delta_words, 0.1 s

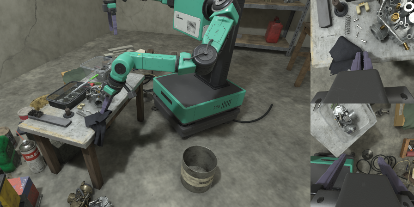R -233 282 1119, 0 100 0, -43 0 90, 80. L -215 489 654, -43 90 3, 35 14 93, 6. Camera 834, 0 57 82, 100 0 0

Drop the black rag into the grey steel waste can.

R right 0 tipaway 0 L right 4 down 1 tipaway 0 open 1
